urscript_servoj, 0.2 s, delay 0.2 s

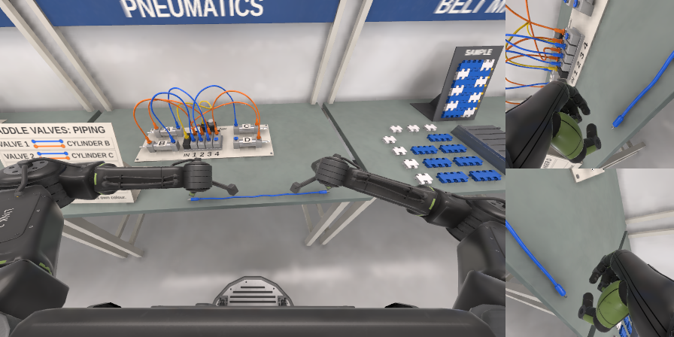R joints 56 51 -74 119 23 -93 44, 466 -269 932, 1 -52 -86, 99 15 -8, 7, tips 17 31 106, 18 63 108, 6 43 74, -10 40 66, -21 39 59. L joints 75 42 -97 121 34 -101 68, 435 212 933, -7 49 -87, -100 2 9, 7, tips 18 -31 106, 18 -63 107, 6 -43 74, -10 -41 66, -21 -39 59. Torso joints 478. Base. Head 0 50. Camera 101 -1 1442, 64 0 -77, 0 -100 0
servoj([0.9828, 0.8913, -1.2915, 2.0843, 0.4094, -1.6208, 0.7661]) # right
rq_move(235) # right
set_thumb([0.017, 0.031, 0.106]) # right
set_index([0.018, 0.063, 0.108]) # right
set_middle([0.006, 0.043, 0.074]) # right
set_ring([-0.010, 0.040, 0.066]) # right
set_little([-0.021, 0.039, 0.059]) # right
servoj([1.3105, 0.7243, -1.6916, 2.1142, 0.5983, -1.7607, 1.1953]) # left
rq_move(238) # left
set_thumb([0.018, -0.031, 0.106]) # left
set_index([0.018, -0.063, 0.107]) # left
set_middle([0.006, -0.043, 0.074]) # left
set_ring([-0.010, -0.041, 0.066]) # left
set_little([-0.021, -0.039, 0.059]) # left
set_torso([0.478])
set_base([0.000, 0.000, 0.0000])
set_head([0.0008, 0.8718])

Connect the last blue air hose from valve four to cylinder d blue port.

servoj([0.9308, 0.8829, -1.3172, 2.0489, 0.3391, -1.5725, 0.7816]) # right
set_middle([0.006, 0.044, 0.074]) # right
servoj([1.2598, 0.6924, -1.7225, 2.0607, 0.5438, -1.7505, 1.2227]) # left
set_thumb([0.018, -0.032, 0.106]) # left
set_index([0.017, -0.063, 0.107]) # left
set_middle([0.006, -0.043, 0.073]) # left
